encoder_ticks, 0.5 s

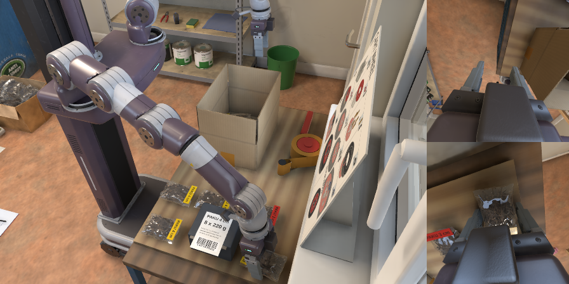R joints 17 96 -3 24 0 50 -11, 653 -367 33, 20 -6 -98, -11 -99 4, 75. L joints 22 18 33 89 3 38 -24, 445 339 232, 7 0 -100, 0 -100 0, 60. Torso joints 747. Base. Camera 743 -815 896, -30 66 -69, 93 36 -6
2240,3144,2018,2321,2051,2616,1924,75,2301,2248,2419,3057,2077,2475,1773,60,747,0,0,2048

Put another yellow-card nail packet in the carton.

2240,3017,2014,2541,2053,2528,1922,67,2302,2246,2419,3058,2077,2474,1771,60,747,0,0,2048
